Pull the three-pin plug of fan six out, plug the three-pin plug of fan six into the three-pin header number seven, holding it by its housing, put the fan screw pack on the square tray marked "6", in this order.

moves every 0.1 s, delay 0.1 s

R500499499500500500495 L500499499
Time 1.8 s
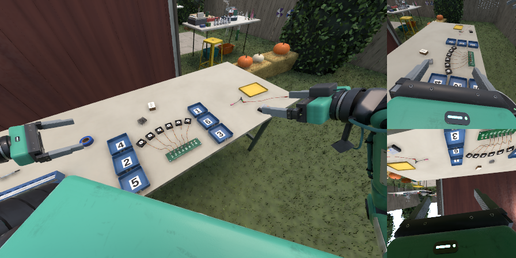C549 R569563328461551576414509449110e643607259 L410586315571533563562513423110e379621206

R496502500500498499500
R491507503499494497492
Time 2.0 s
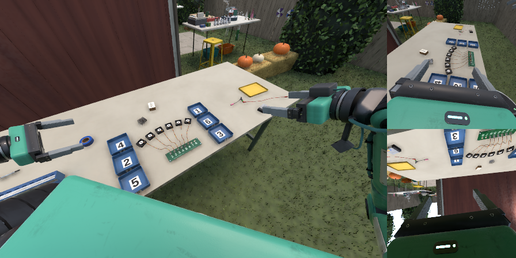C549 R569563328460551576414510449105e643607259 L409585315571533563562513423110e379621206

R484513506498490495500
R479517508497486493492
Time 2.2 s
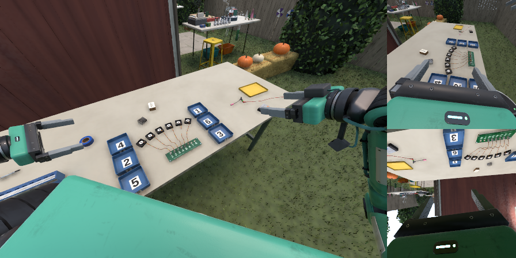C549 R567565329458553573418511445097e642607260 L409585315571533563562513423110e378621206

R476519508497484492500
R475520509498484492492
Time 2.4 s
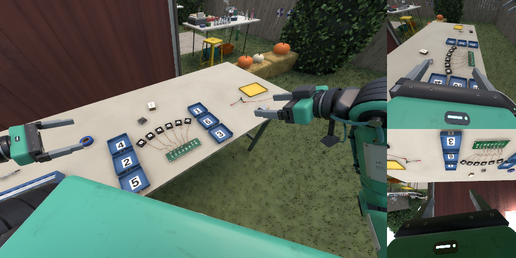C549 R562569331453557567425514436089e641608262 L410585315571533563562513423110e378621206

R475520509498484492500
R475521509497484492493
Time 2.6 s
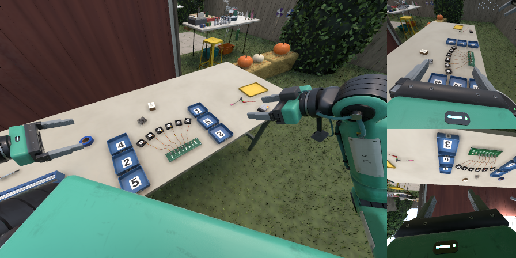C549 R557573333449561561434517427081e638608265 L410586315571533563562513423110e378621206

R476520508497484492500
R476520508497484492491
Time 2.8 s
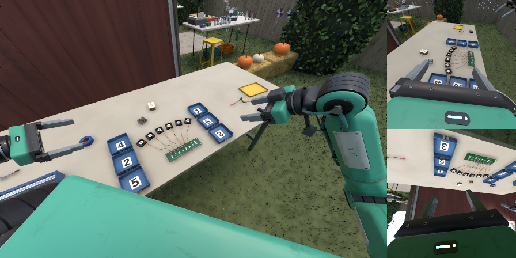C549 R551578335446566553444519420074e636608269 L410585315571533563562513423110e378621206

R476520508497483492500
R476520509497483491493
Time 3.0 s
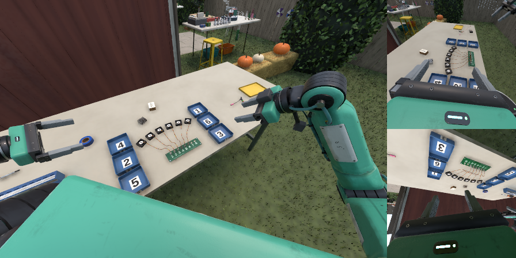C549 R546582337445570545455520413065e633608273 L410585315571533563562513423110e379621205

R477520509497484491500e480499521
R478520509498484492492
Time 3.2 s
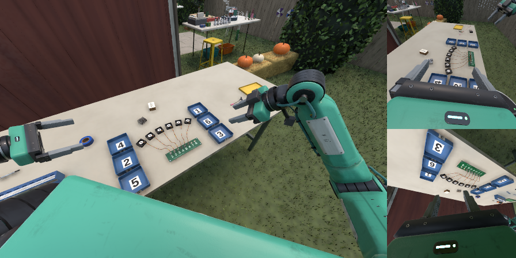C549 R541586339444575536467521408058e630607277 L410586315571533563562513423110e379621205

R477521509497484492500
R478521509497484492492
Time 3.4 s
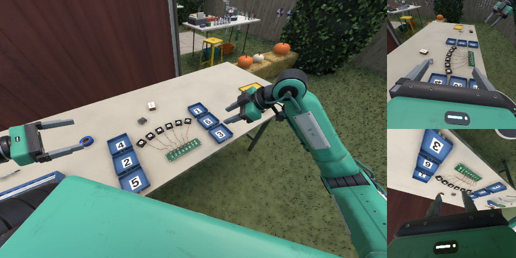C549 R537591342445578528480520404050e625607281 L410586315571533563562513423110e379621205

R478520509497484492500
R478520508498484492492
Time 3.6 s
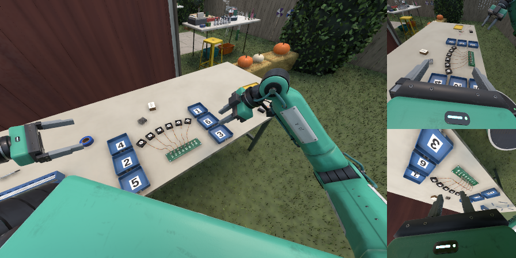C549 R532595344447582520492519402042e621606286 L410586315571533563562513423110e379621205

R478519508498484492500
R479519509497484492492
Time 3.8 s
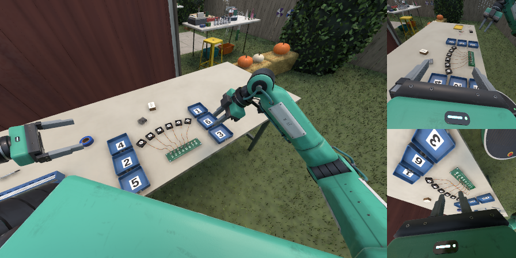C549 R527600346450586512505517402034e617604290 L410586315571533563562513423110e379621205

R480519509497484491500
R481519508498484491493
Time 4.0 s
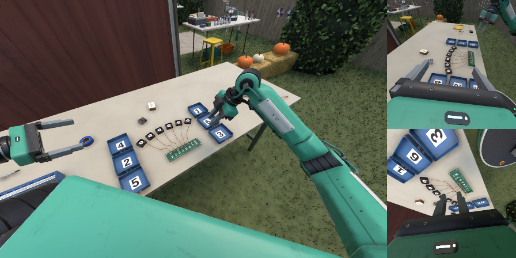C549 R522604348454589504518514402026e612603294 L410586315571533563562513423110e379621205

R483519506498484492500
R484520504498484492500
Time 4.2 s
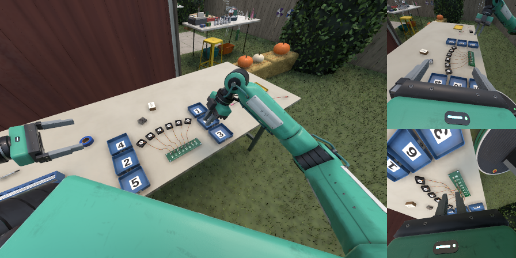C549 R518608350460592497530510405019e606600298 L410586315571533563562513423110e379621205

R484527502498485492500e483487513
R483535500498487493500e483492510
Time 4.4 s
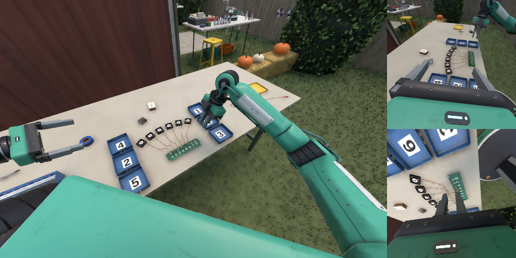C549 R515613351466594491541506409019e601599301 L410586315571533563562513423110e379621205

R487535498498489495500
R492528496498492496500
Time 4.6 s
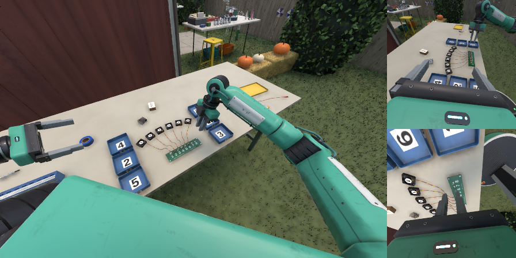C549 R511621351472595487550503413019e598596303 L410586315571533563562513423110e379621205

R497516496500495497500
R499506497
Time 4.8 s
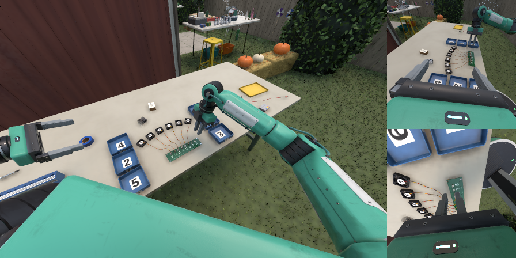C549 R510626350475595484554500416019e595597304 L410586315571533563562513423110e379621205

hold
hold
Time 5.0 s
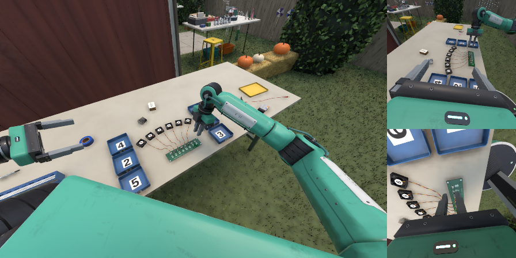C549 R510627350476596484555500416019e595598304 L410586315571533563562513423110e379621205

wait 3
R501498498
hold
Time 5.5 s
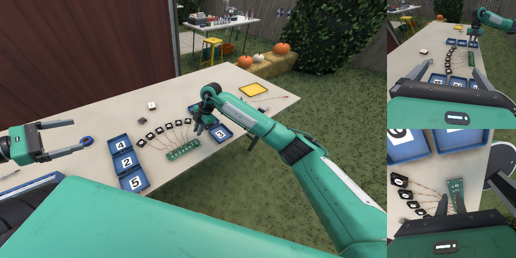C549 R510627350476596484555500416019e595598304 L410586315571533563562513423110e379621205

hold
R500500498
R496509495
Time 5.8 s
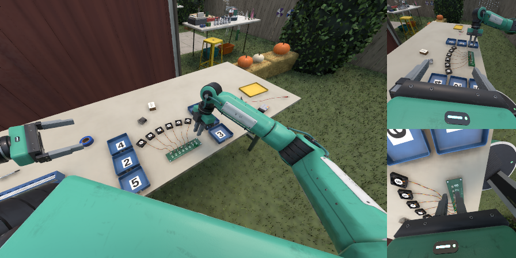C549 R510627350476596484555500416019e595598304 L410586315571533563562513423110e379621205

R492518490
R489521488500499500500
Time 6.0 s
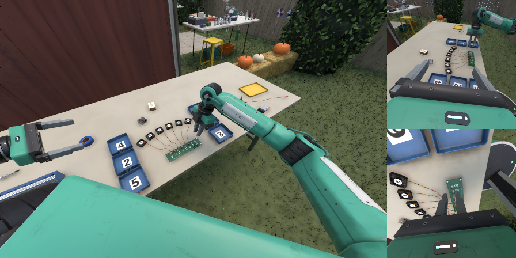C549 R509628349476596484555500416019e595598303 L410586315571533563562513423110e379621205

R488518487
R488513488
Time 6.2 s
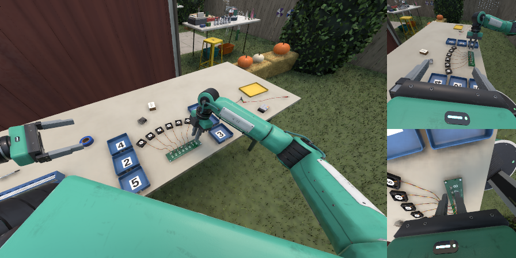C549 R507633347476596484555500417019e594601303 L410586315571533563562513423110e379621205

R488507489
R488503490
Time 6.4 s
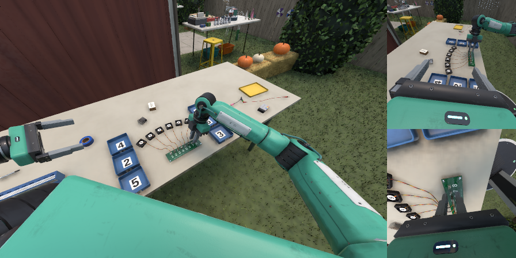C549 R504636345476596484556500417019e593603302 L410586315571533563562513423110e379621205

R489502491
R493501494
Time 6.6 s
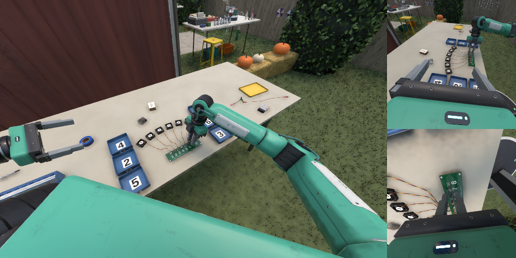C549 R501637343476596484555500417019e591604302 L410586315571533563562513423110e379621205

hold
hold
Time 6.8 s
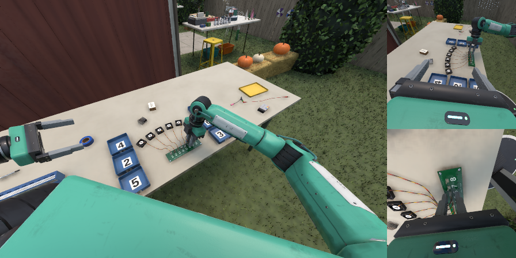C549 R499637342476596484555500417019e590604302 L410586315571533563562513423110e379621205

R501499499500500501481
hold
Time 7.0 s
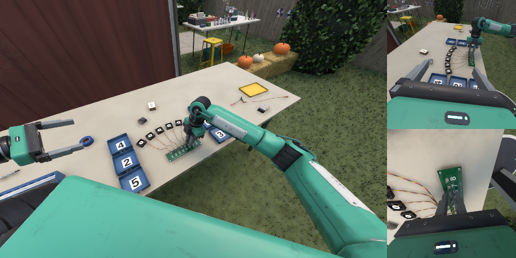C549 R499637341476596484555500417019e590604302 L410586315571533563562513423110e379621205

hold
R501499498
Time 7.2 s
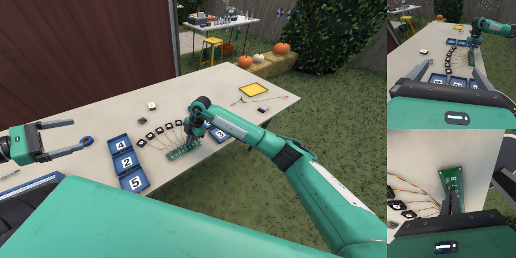C549 R499637342475596484555500417004e590604302 L410586315571533563562513423110e379621205

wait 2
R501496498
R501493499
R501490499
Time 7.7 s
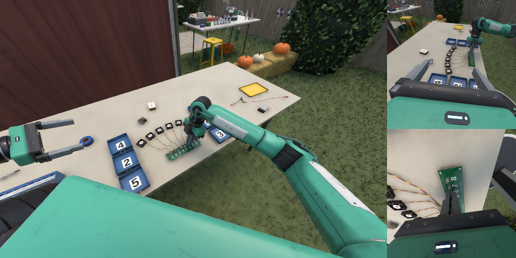C549 R499637342475596484555501417004e590604302 L410586315571533563562513423110e379621205

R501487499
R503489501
